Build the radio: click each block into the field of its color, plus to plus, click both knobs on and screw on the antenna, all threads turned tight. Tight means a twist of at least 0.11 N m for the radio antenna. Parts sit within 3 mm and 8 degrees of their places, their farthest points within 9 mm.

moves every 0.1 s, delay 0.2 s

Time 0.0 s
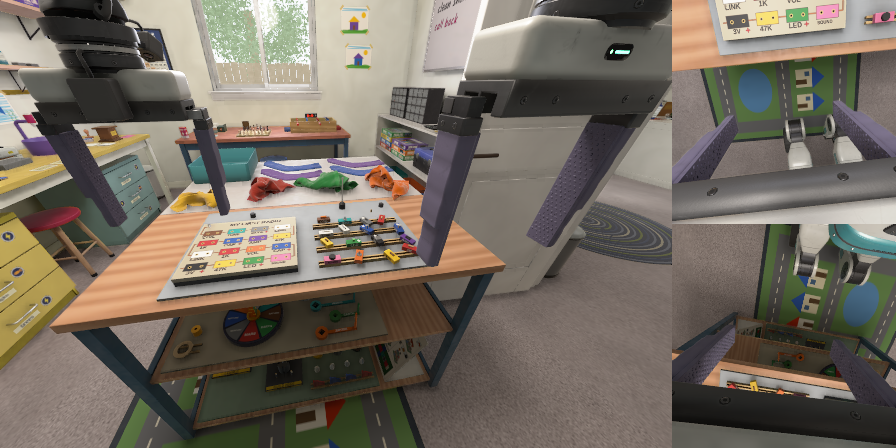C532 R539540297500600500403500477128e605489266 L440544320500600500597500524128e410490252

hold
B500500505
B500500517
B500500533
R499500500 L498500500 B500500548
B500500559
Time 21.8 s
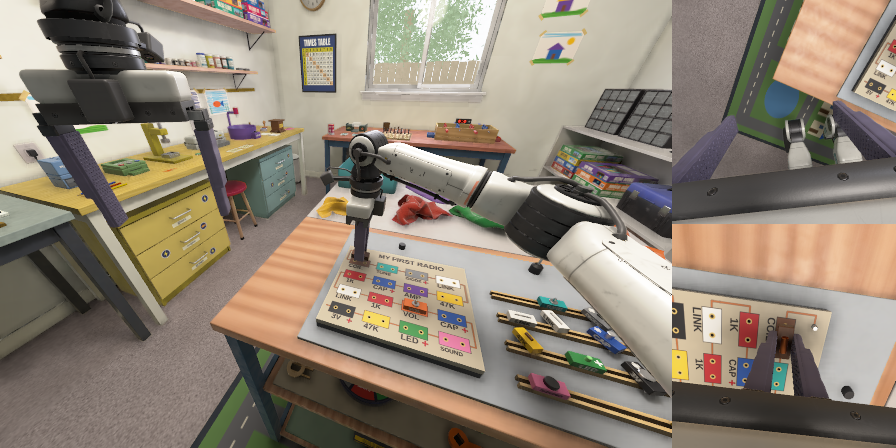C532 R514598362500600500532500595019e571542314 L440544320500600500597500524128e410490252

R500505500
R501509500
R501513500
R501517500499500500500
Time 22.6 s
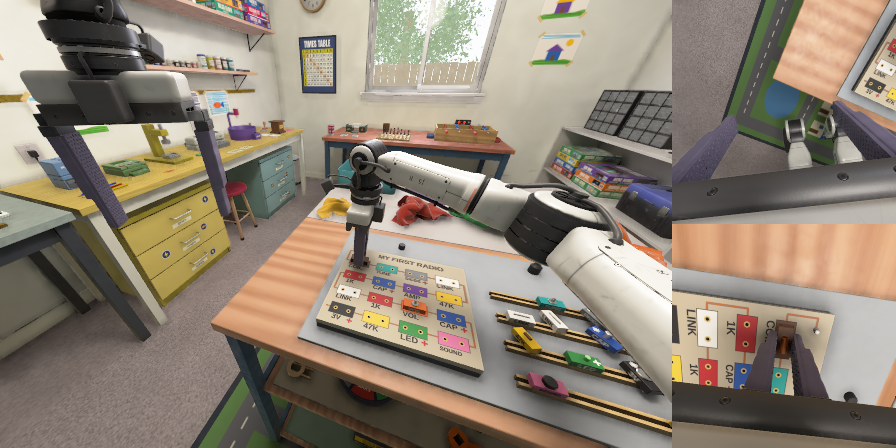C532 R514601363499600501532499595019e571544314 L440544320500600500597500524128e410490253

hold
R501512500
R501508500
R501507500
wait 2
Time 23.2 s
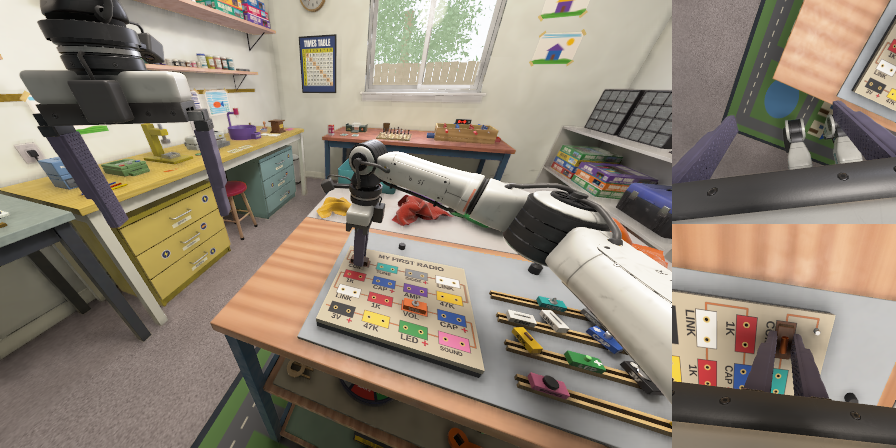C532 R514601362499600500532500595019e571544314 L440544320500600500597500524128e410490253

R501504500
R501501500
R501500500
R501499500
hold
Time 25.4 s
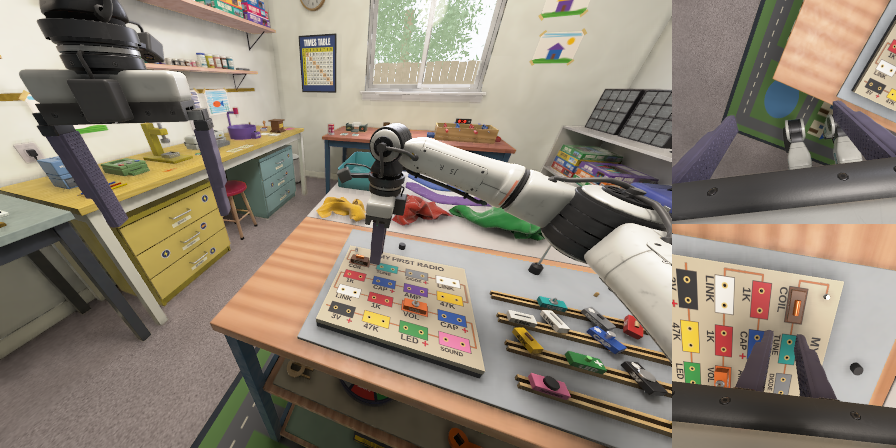C533 R529593352500600501532499595029e591542308 L440544320500600500597500524128e410490252

R554501463
R554501463
R554500464
R553500464
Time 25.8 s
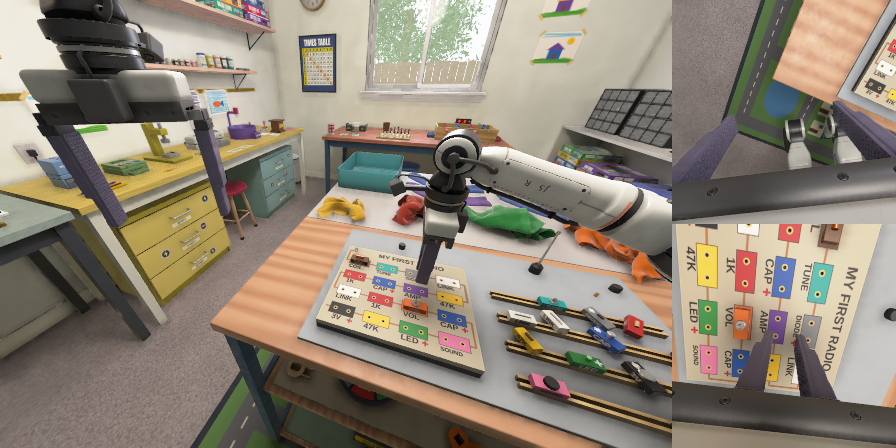C532 R552593337500600501532499595029e615543292 L440544320500600500597500524128e410490252

R553500464
R553501464
R554502464499500500500
R554503464
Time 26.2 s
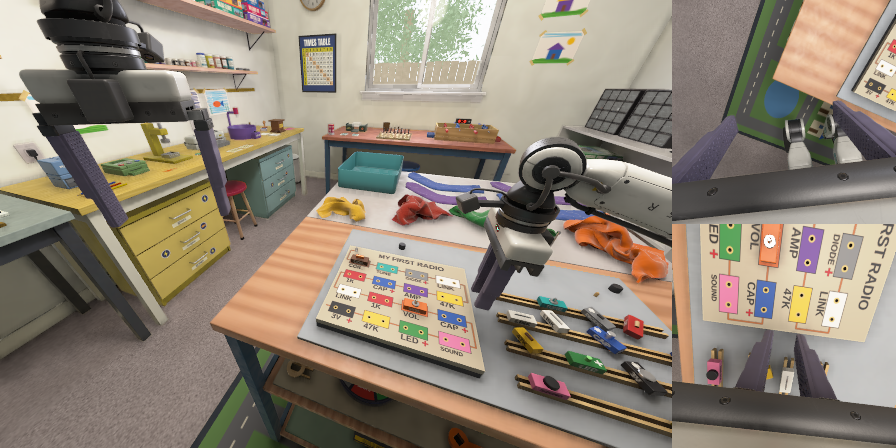C532 R576593321500600501532499595029e631543268 L440544320500600500597500524128e410490252

R550505466e513501441
R543506470
R532506478
R519504488
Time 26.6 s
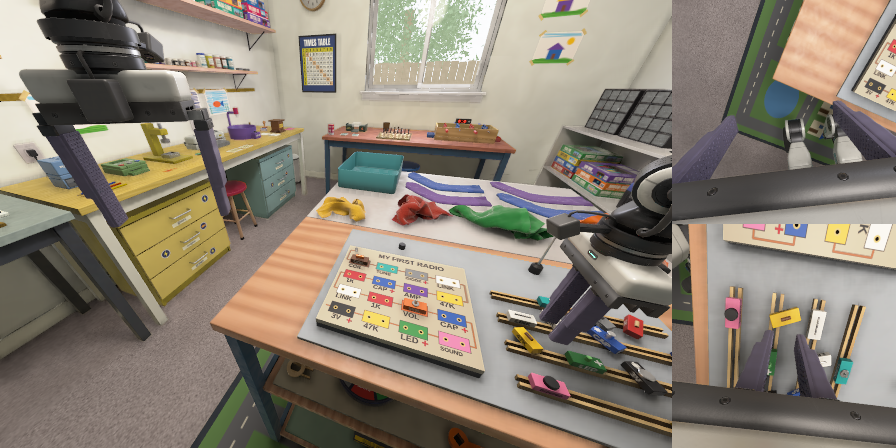C532 R599594306500600501532499595029e637543241 L440544320500600500597500524128e410490252

R509502495
hold
hold
hold
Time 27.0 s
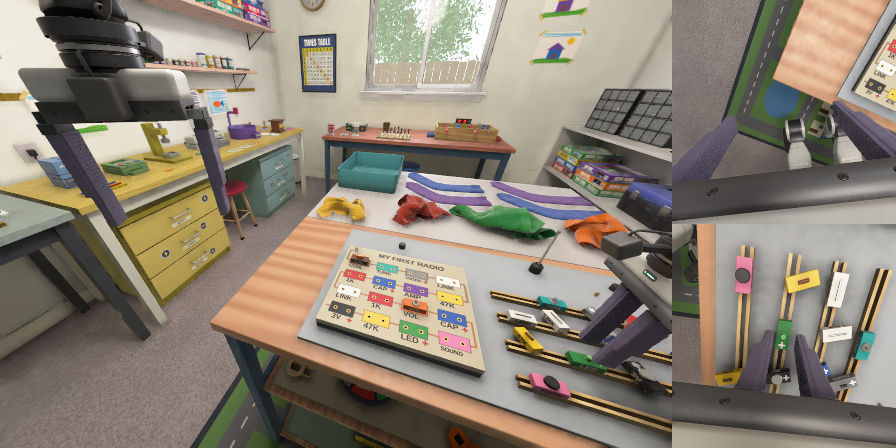C533 R606596301500600500532500595029e637543234 L440544320500600500597500524128e410490252

R500509500
R501518499
R500519499
R500515500
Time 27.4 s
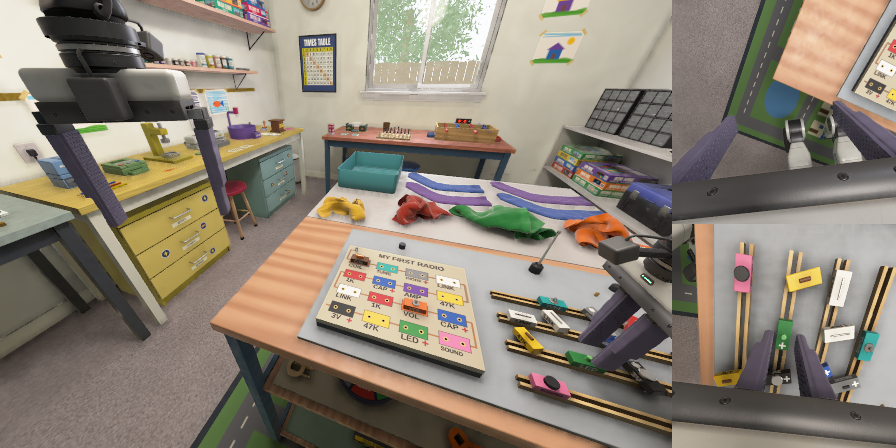C532 R606600301500600500532500595029e637543234 L440544320500600500597500524128e410490252

R500509501
R500505500500500500471
R500503500
R500501500
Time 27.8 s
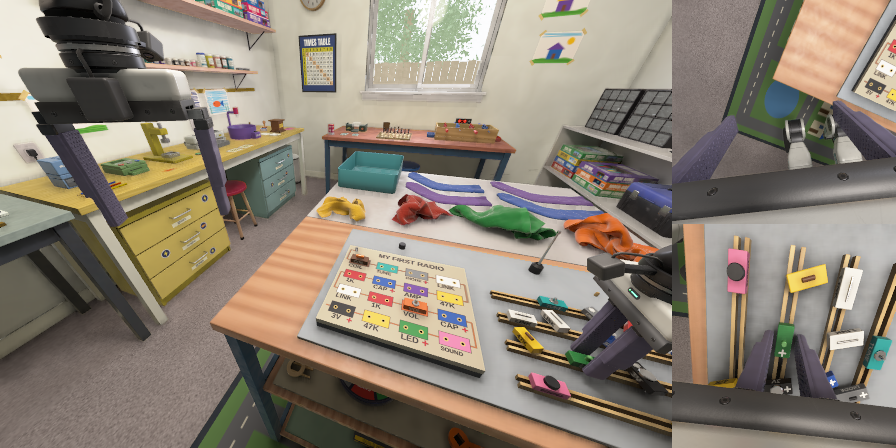C532 R606604301500600500532500595029e637542233 L440544320500600500597500524128e410490252

hold
R500499500
R499495500
R497489501
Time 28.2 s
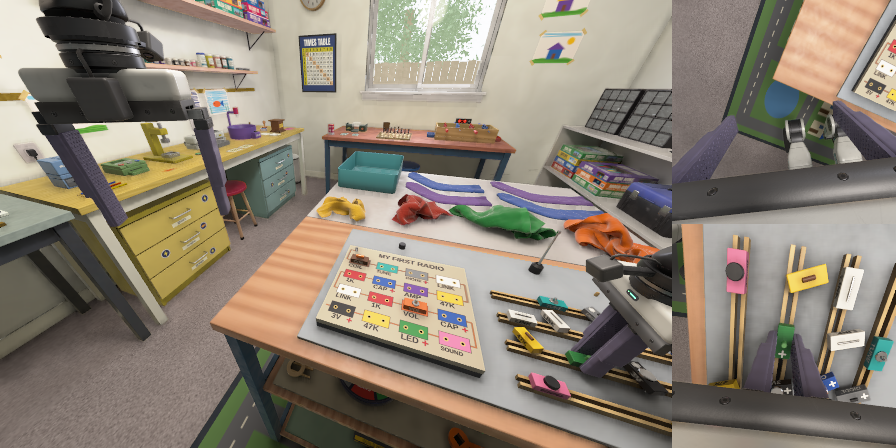C532 R606605301500600500532500595019e637542233 L440544320500600500597500524128e410490252

R488478503
R477469504
R462470507
R449477510
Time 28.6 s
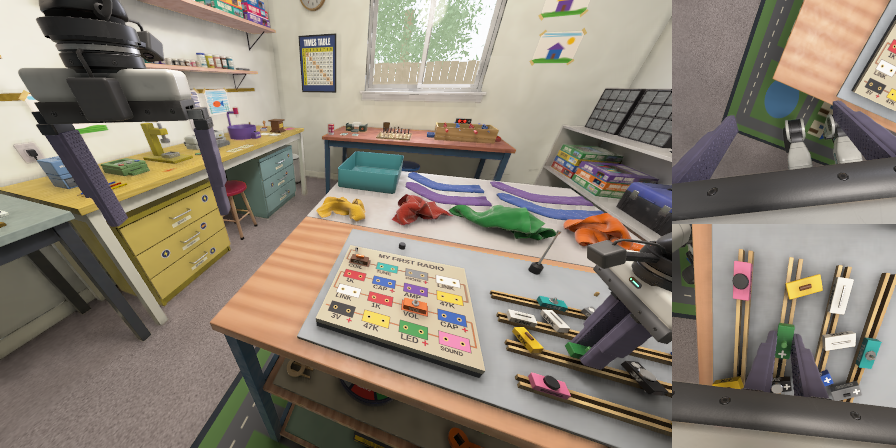C532 R601595302500600500532500595019e637542238 L440544320500600500597500524128e410490252

R442488511
R440496511
R440500511e479500559
R440501511e474497557 Le499499500
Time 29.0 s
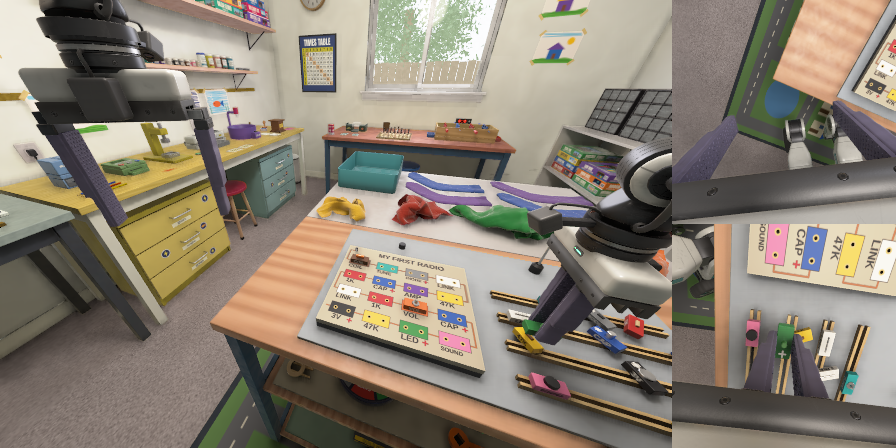C532 R577589307501600500532500595019e633543263 L440544320500600500597500524128e410490252

R440502512e468496555
R441504512e463498552
R446505511e463500544
R455506508e467499533
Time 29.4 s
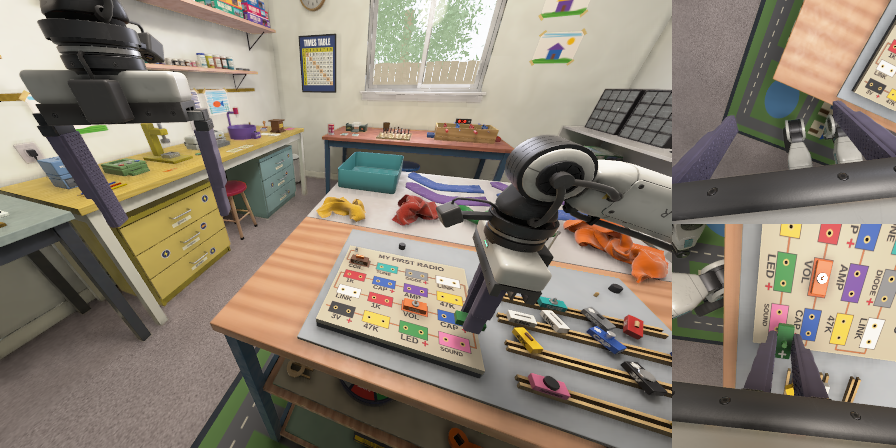C533 R550590311501600500532500595019e618542288 L440544320500600500597500524128e410490252

R471505505e477499520
R485502503e489500509
R495501501e498501502
hold
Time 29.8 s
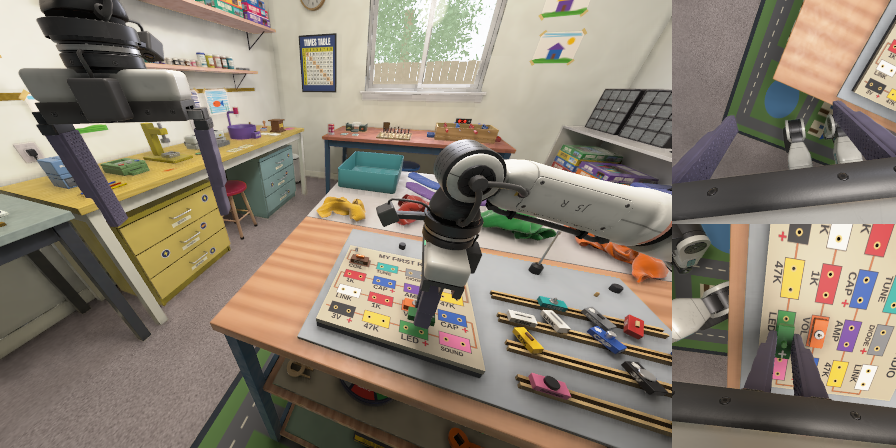C532 R536592314500600500532500595019e607541298 L440544320500600500597500524128e410490252

hold
hold
R500505501
R500511501
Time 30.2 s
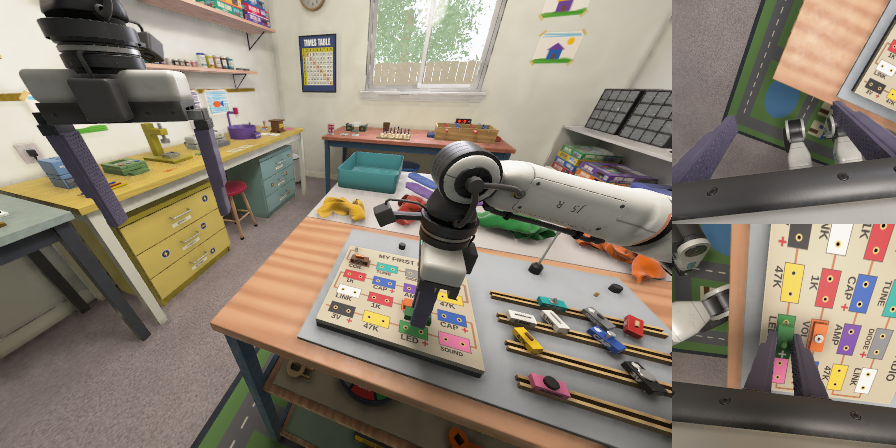C532 R536592314500600500532500595019e607542298 L440544320500600500597500524128e410490252

R500513500
R500511500
R500508500
R500505500
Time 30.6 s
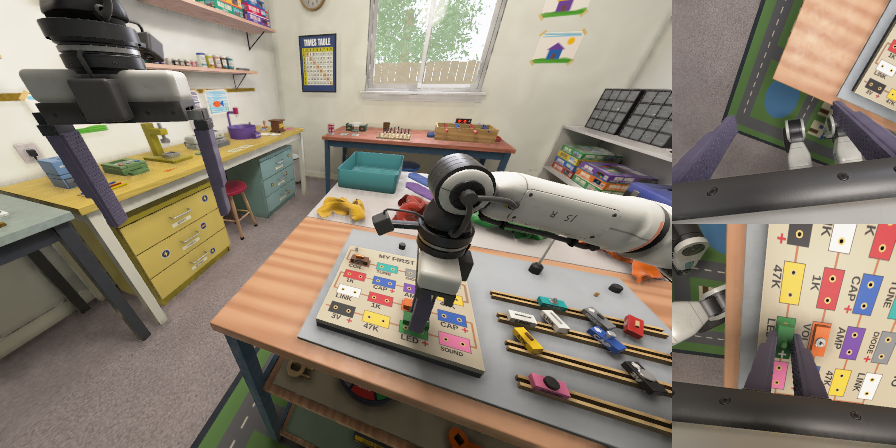C532 R536597314500600500532500595019e608544298 L440544320500600500597500524128e410490252

R500504500
R500505500
R500509500
R500513500
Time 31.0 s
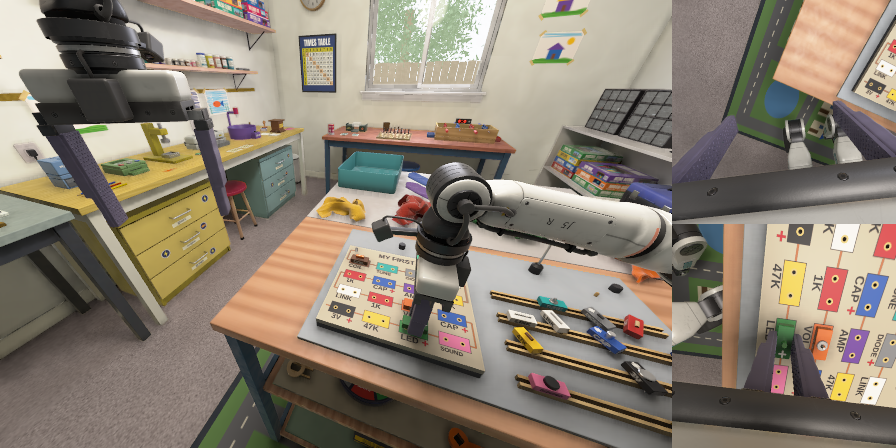C532 R536599314500600500532500595019e608545298 L440544320500600500597500524128e410490252

R500516500
R500519500
R501520500
hold
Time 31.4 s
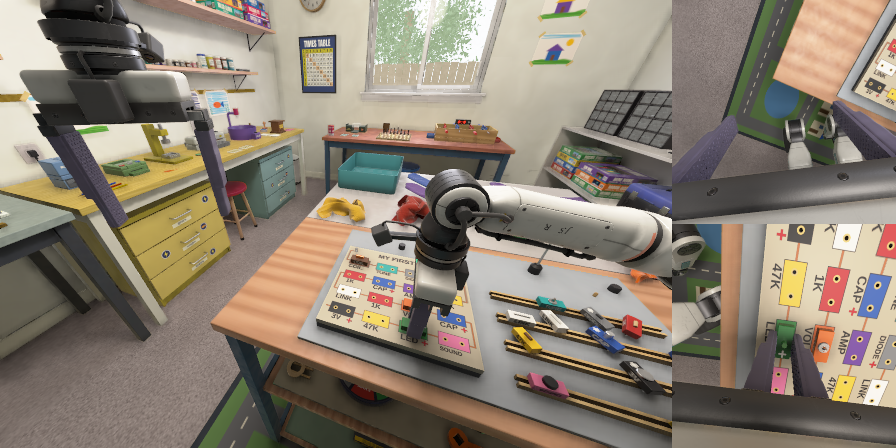C532 R536601315500600501532499595019e608546298 L440544320500600500597500524128e410490253

hold
R500516500
R500512500
R500507500
hold
R500506500
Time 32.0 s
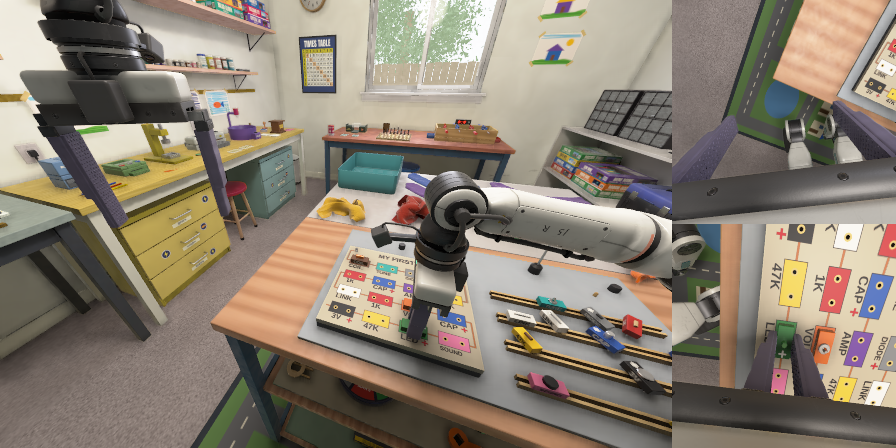C532 R536601315500600501532500595019e608546298 L440544320500600500597500524128e410490253

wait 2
R500504500
R500501500
R500500500
R500499500
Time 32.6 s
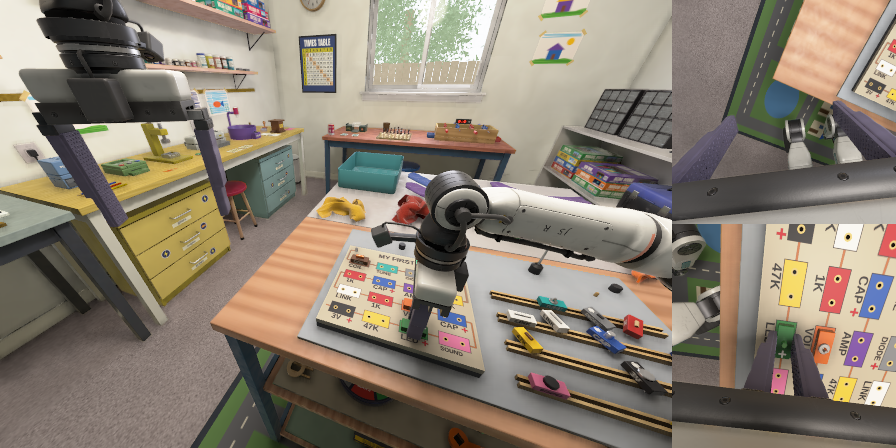C532 R536601314500600500532500595019e608546298 L440544320500600500597500524128e410490252

R500498500
hold
hold
R500498500500500500510
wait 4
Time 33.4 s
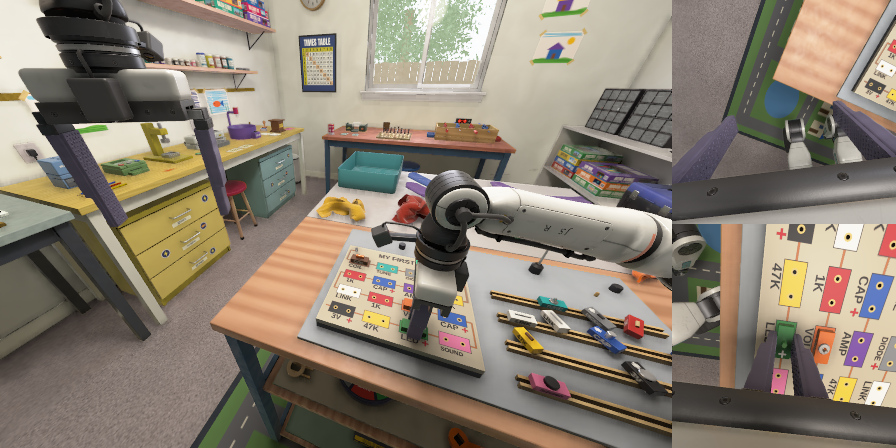C533 R536601314500600500532500595027e608546297 L440544320500600500597500524128e410490252

hold
R500498500
R500493500
R502487499
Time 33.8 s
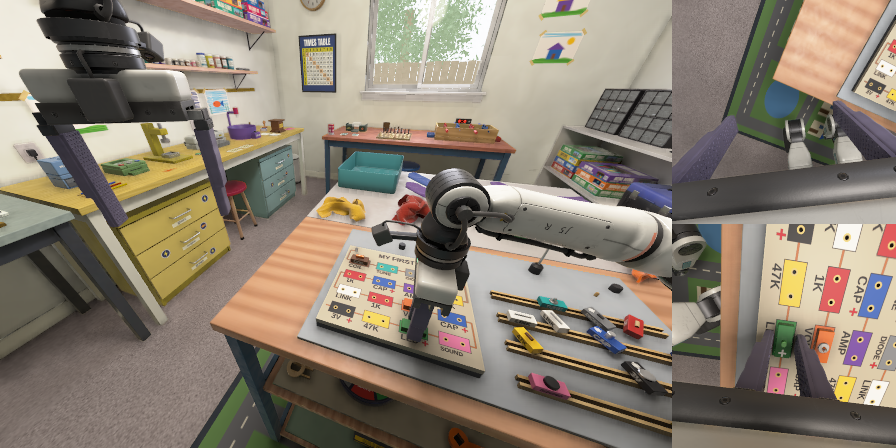C532 R536600314500600500532500595029e608546297 L440544320500600500597500524128e410490252

R505484497
R516487492
R530493486
R543498480
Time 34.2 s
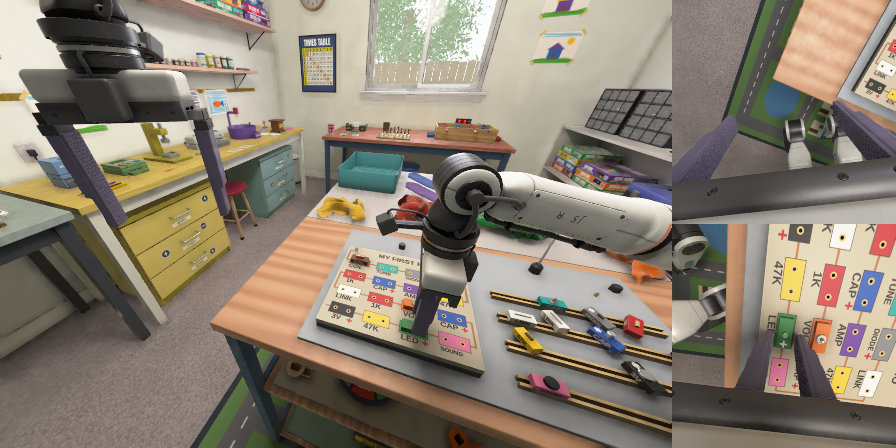C533 R539594312500600500532500595029e611543295 L440544320500600500597500524128e410490252

R552501475
R556502474
R556502473
R553503475
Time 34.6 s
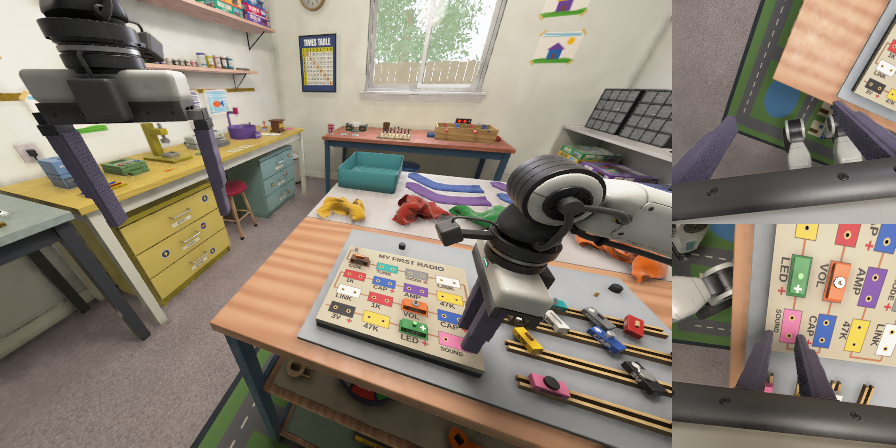C532 R561594303499600501532499595029e628544273 L440544320500600500597500524128e410490252

R547505477
R535504483e509501452
R520503490
R509502497
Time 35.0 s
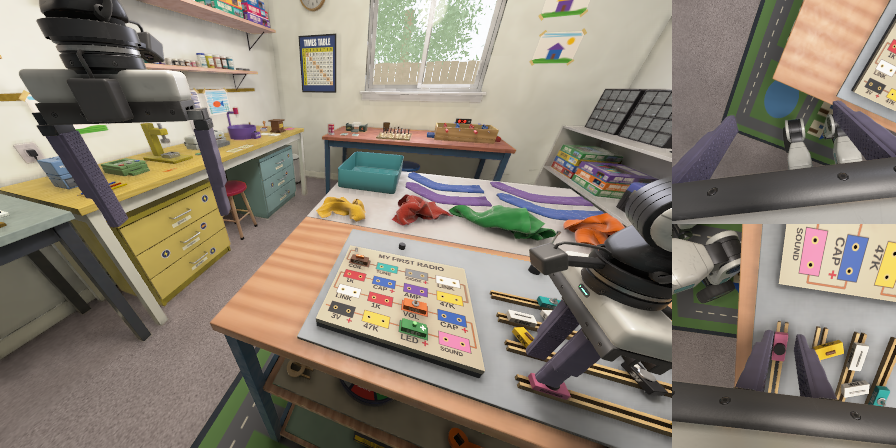C532 R581596293499600501532500595029e637543245 L440544320500600500597500524128e410490253

R503501499
hold
hold
R500509500
R500518500
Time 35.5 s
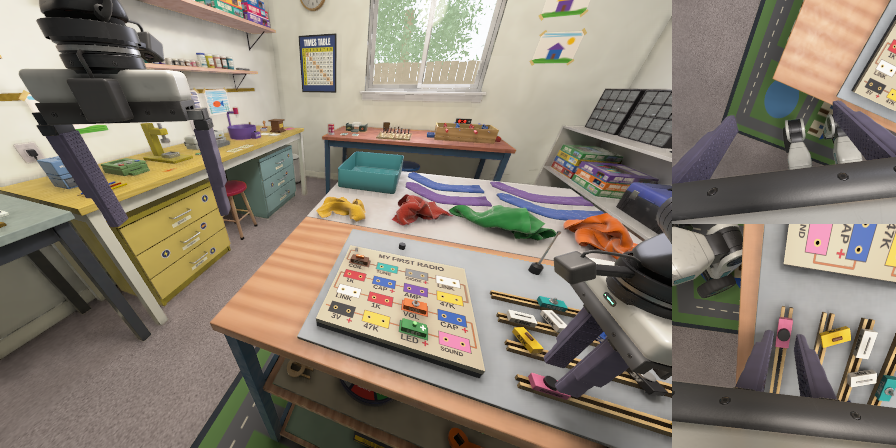C532 R583596292500600500532500595029e637543242 L440544320500600500597500524128e410490252

R500518500
R500514500
R499509501
R500506500500499500471
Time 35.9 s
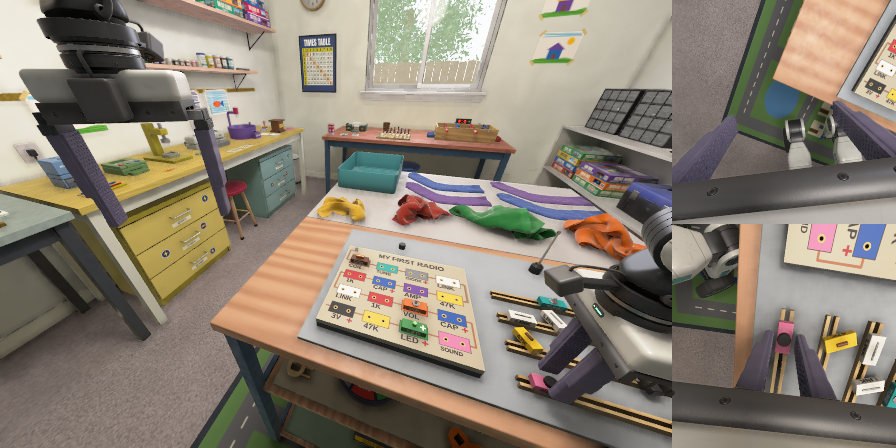C532 R583602292500600500532500595029e637543240 L440544320500600500597500524128e410490252

R500503500
hold
hold
R500499500
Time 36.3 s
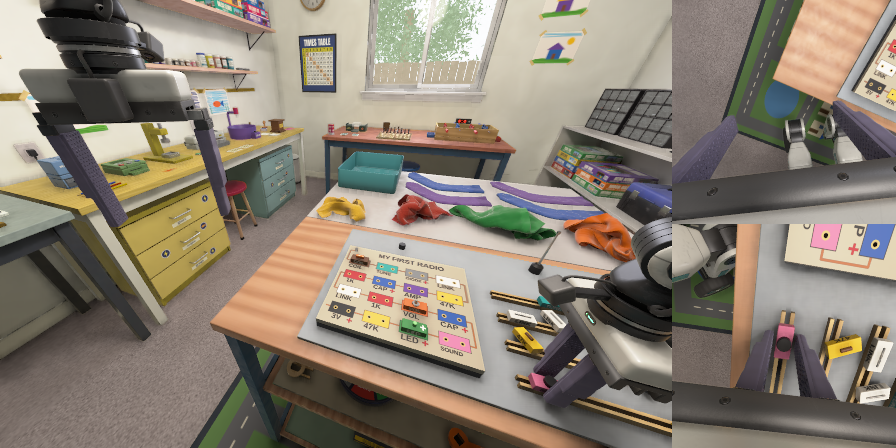C532 R583605292500600500531500595020e637542240 L440544320500600500597500524128e410490252

R500495500
R499489500
R496478502
R492470505
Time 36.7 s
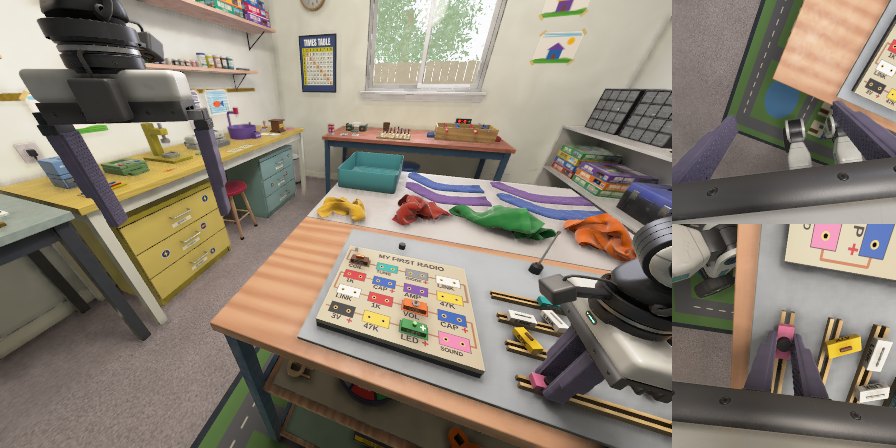C532 R583603292500600500531500595019e637543240 L440544320500600500597500524128e410490252

R481473511
R468482517
R458492523
R453499526
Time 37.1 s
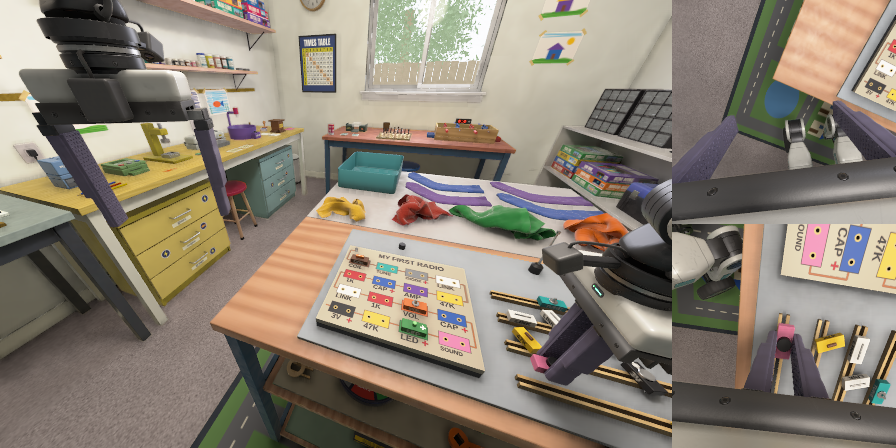C532 R577592296500600500531500595019e635543256 L440544320500600500597500524128e410490252

R456503524
R463504520e475499541
R476503513
R488501507
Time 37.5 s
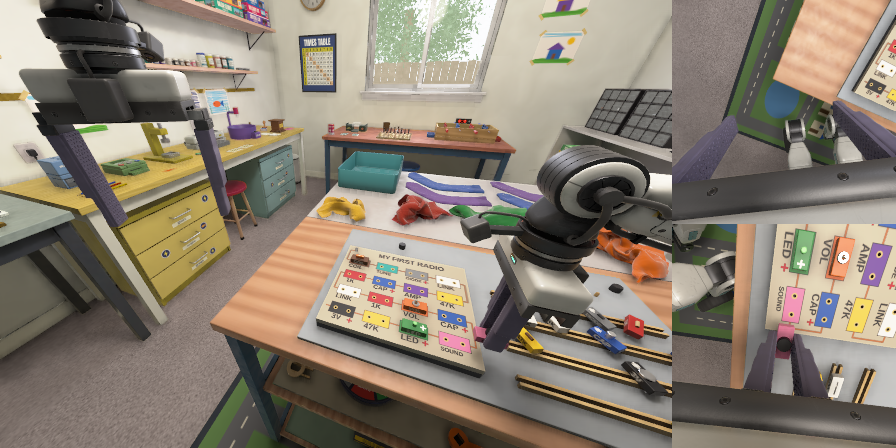C533 R558592306500600499531500595019e624543281 L440544320500600500597500524128e410490252

R495500502
hold
R500500500
R501500500500501500500
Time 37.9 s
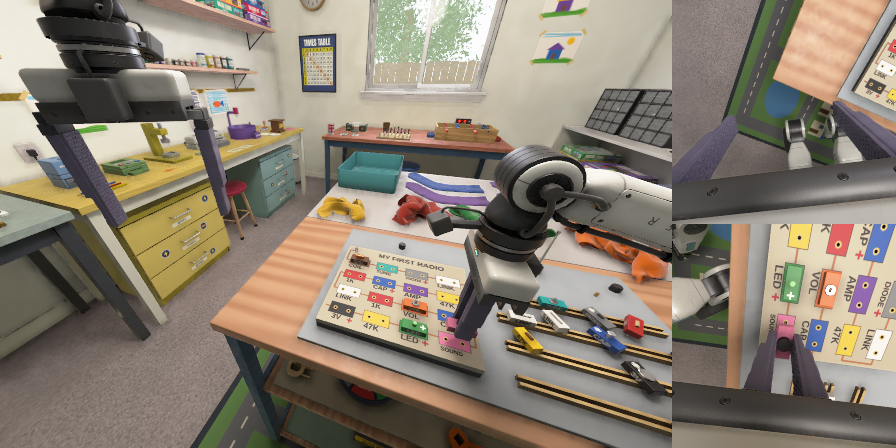C532 R553592308500600500531500595019e621543284 L440544320500600500597500524128e410490252

hold
hold
R500506500
R500511500
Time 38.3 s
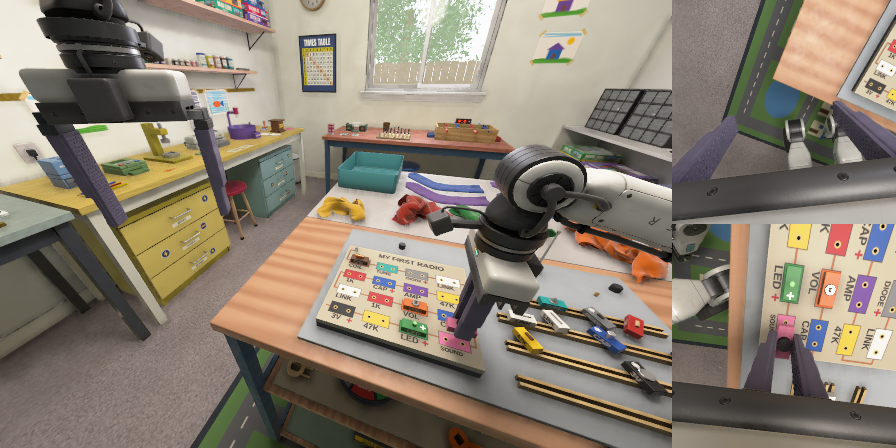C532 R553592308500600500532500595019e621543284 L440544320500600500597500524128e410490252

R500512500
R500511500
R500508500
R500505500
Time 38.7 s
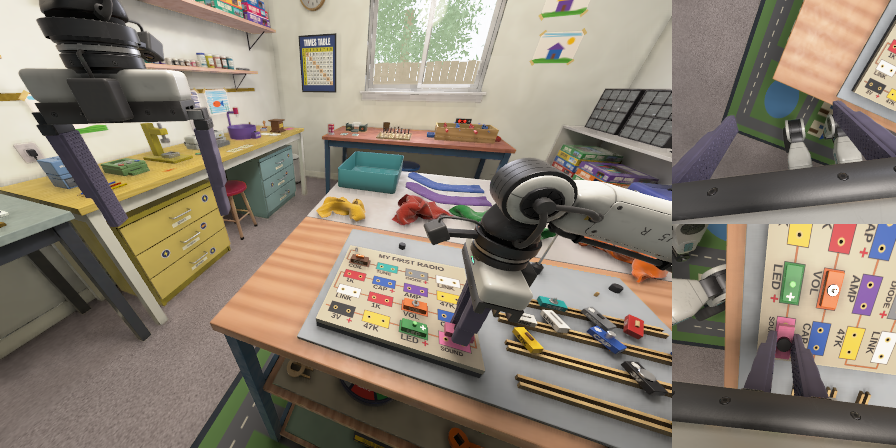C532 R553597308500600500532500595019e622544283 L440544320500600500597500524128e410490252

R500504500
R500505500
R500509500
R500513500
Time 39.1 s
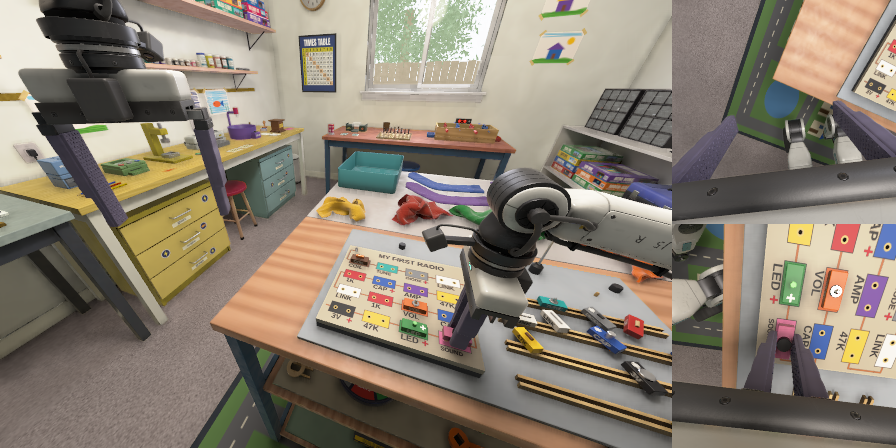C532 R553599309500600500532500595019e622545283 L440544320500600500597500524128e410490252

R500516500
R500519500
R500520500
hold
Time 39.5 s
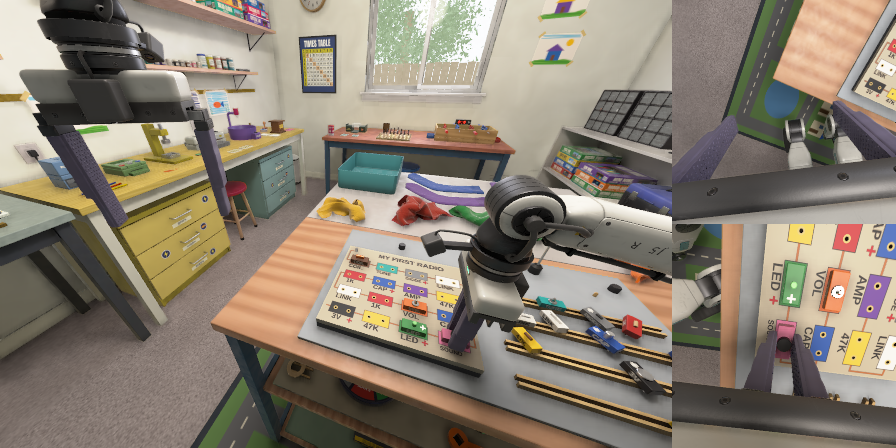C532 R553601309500600501532499595019e622546283 L440544320500600500597500524128e410490253

hold
R500516500
R500512500
R500507500
R500506500
hold
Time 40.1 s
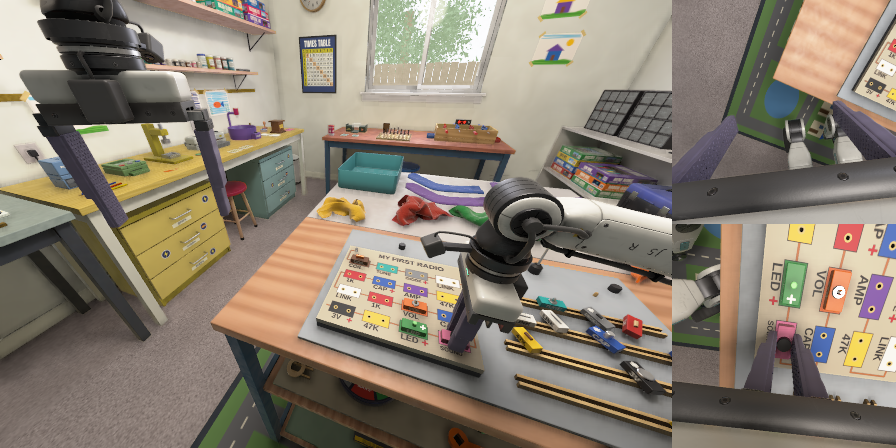C532 R553601309500600501532500595019e622546283 L440544320500600500597500524128e410490253

hold
hold
R500503500
R500501500
R500499500
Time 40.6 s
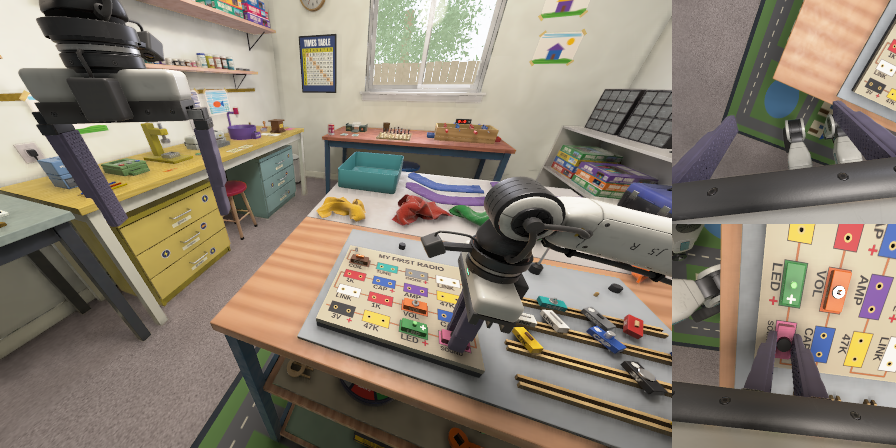C532 R553601309500600501532500595019e622546283 L440544320500600500597500524128e410490253

R500498500
hold
hold
R500498500500500500510
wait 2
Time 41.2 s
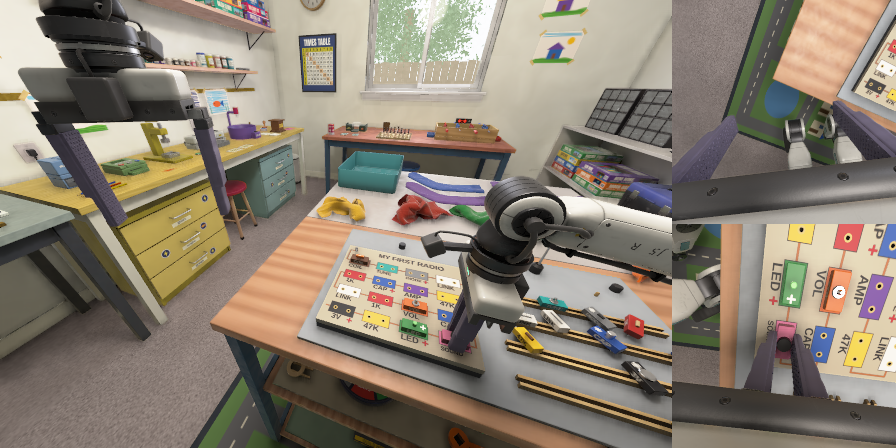C533 R553601309500600501532500595019e622546283 L440544320500600500597500524128e410490252

hold
R500498500
R500493500
R502487499
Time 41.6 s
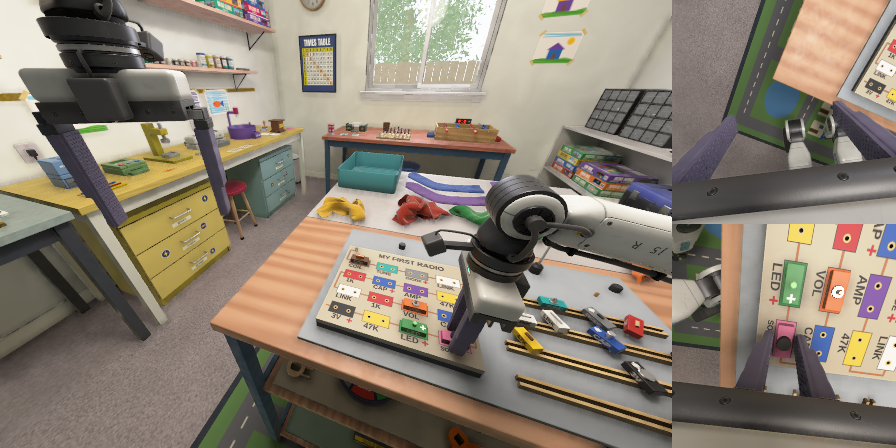C533 R553600309500600500532500595029e622546283 L440544320500600500597500524128e410490252

R506482498500501500500
R516484494500504500500
R530492488500508500500
R543498483500511500500
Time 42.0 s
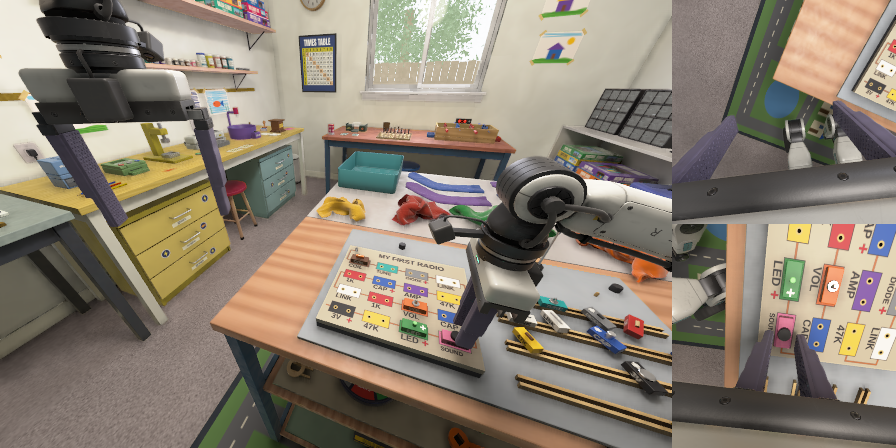C533 R556593307500600501534499594029e624544280 L440544320500600500597500524128e410490252

R551500479499513500500
R555500478499514500500
R557500478500514499500e515499429
R558500478500514499500e507502430
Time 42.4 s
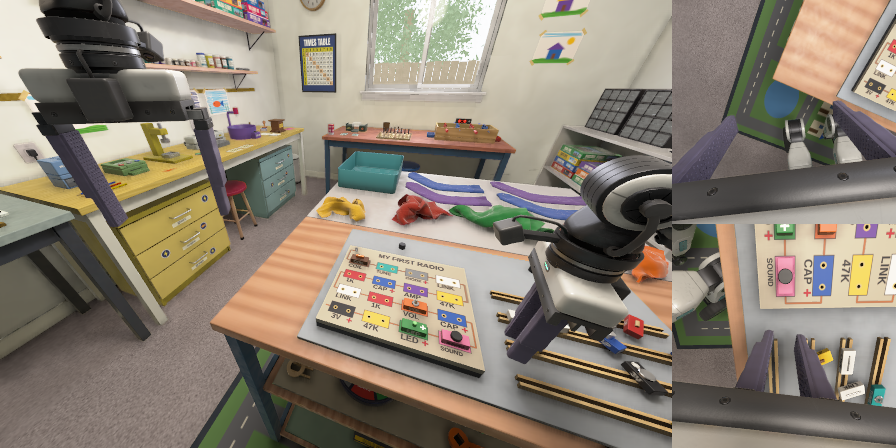C532 R578593299499600501552500586029e636543254 L440544320500600500597500524128e410490252

R557500478499514500500
R557501478499514500500e494495438
R557501477499515499500e489484443
R557501478500515499500e486484452
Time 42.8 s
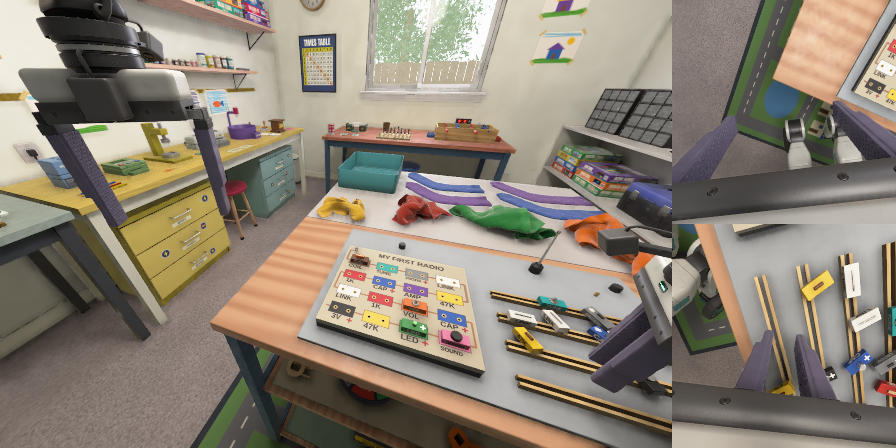C532 R603593290499600500569501573029e636542224 L440544320500600500597500524128e410490252

R557502479500514499500
R554505480500513499500
R548506482500512499500
R535506486500509499500
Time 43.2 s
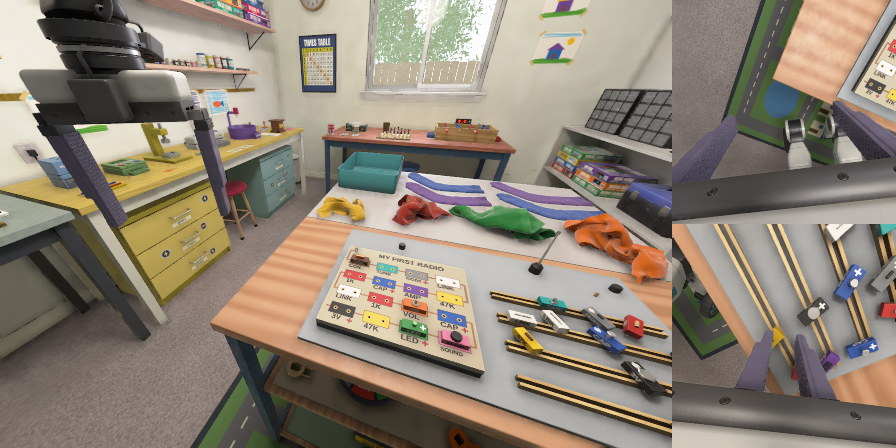C532 R628594280499600501583501556029e631538206 L440544320500600500597500524128e410490252

R520504492500505499500
R509502497500502499500
hold
hold
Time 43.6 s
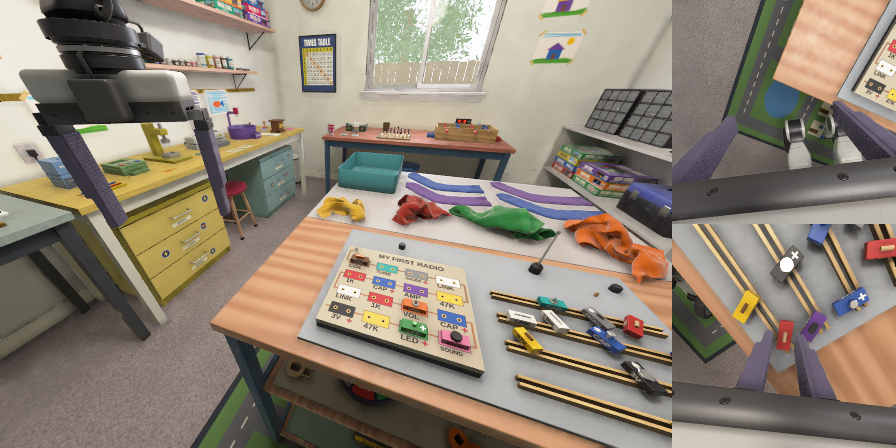C532 R639596276499600501587500548029e629537202 L440544320500600500597500524128e410490252

hold
R497499501500502499500e501504502
R492498500500506500500e500501501
R482498500500513500500e499499499
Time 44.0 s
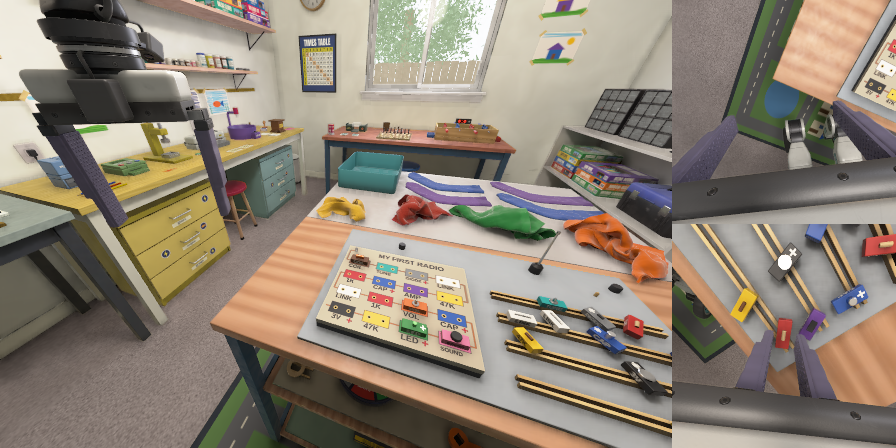C532 R638596276500600501588499547029e629538202 L440544320500600500597500524128e410490252

R472500499499520500500e499497498
R467501500499523500500e500498499
R469502500500522500500
R478501500500516501500
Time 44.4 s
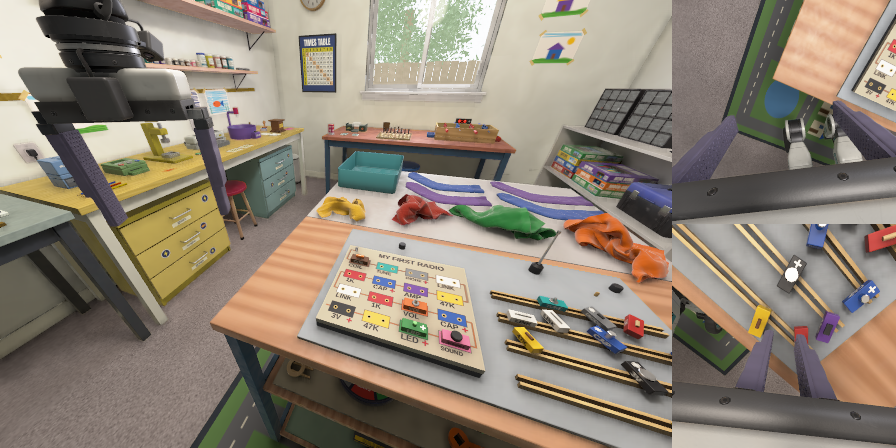C532 R627595276501600500598499522029e629537201 L440544320500600500597500524128e410490252

R488500500500509501500
R495500500
hold
hold
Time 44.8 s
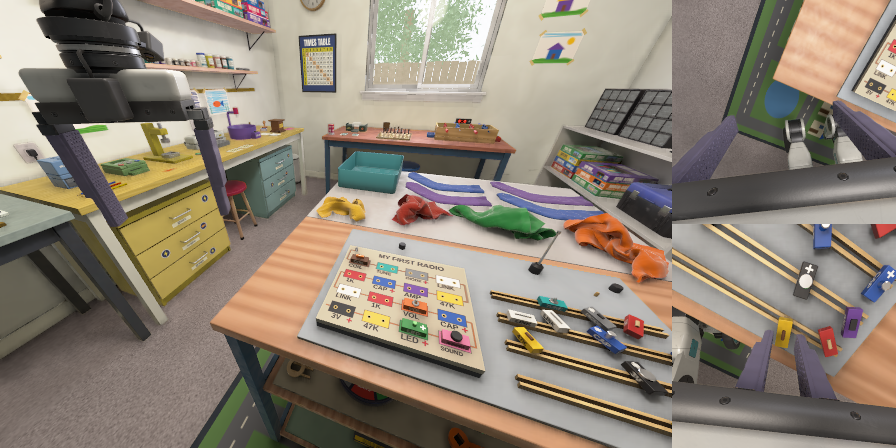C532 R621596276500600500600500506029e628536201 L440544320500600500597500524128e410490252

hold
R501510500505501498500
R501519501510501497500
R500518500508501498500
R500514500
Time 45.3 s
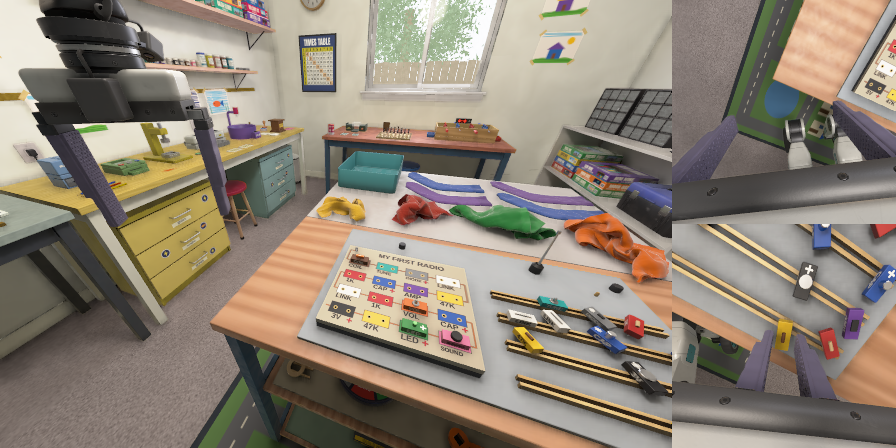C532 R621600276503600507600497505029e626538196 L440544320500600500597500524128e410490252

R500510501
R500506500500500500471
hold
hold
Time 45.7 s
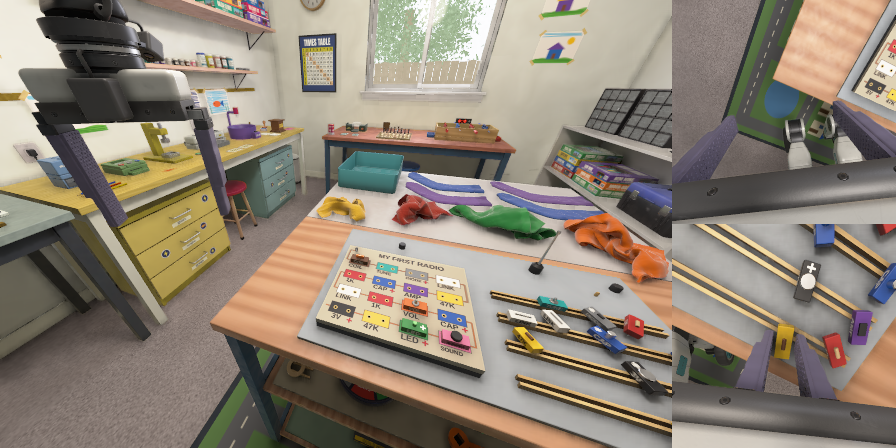C532 R621605276503599510600496505029e625539194 L440544320500600500597500524128e410490252

hold
hold
hold
hold
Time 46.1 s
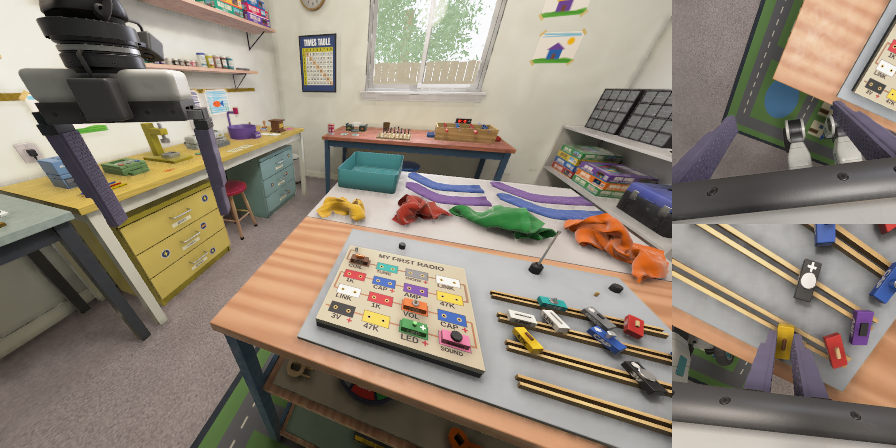C532 R621605276503599510600496505019e625539194 L440544320500600500597500524128e410490252

R500496501
R498489502500499500500e502502503
R491478508500495500500e507501512
R483468516499490500500
R473470526498484500500
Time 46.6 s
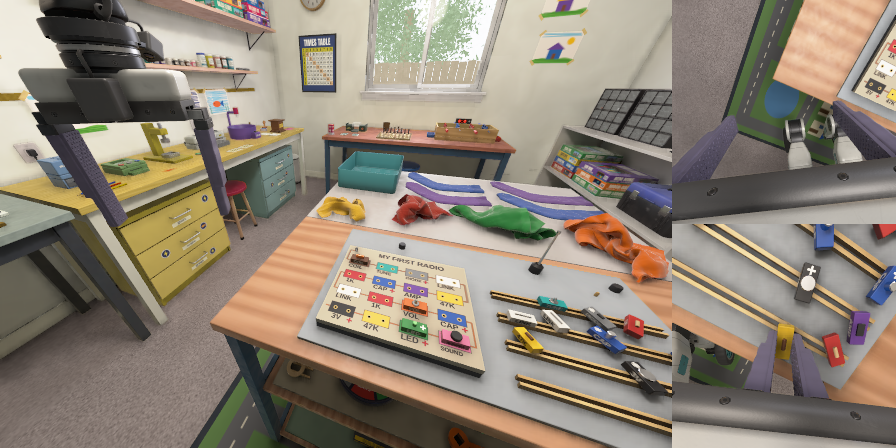C532 R619599278503599510600496508019e626539196 L440544320500600500597500524128e410490252

R464477535498479500500
R459487540498476500500
R457496541498475501500e516505574
R456500542498475501500e509510577
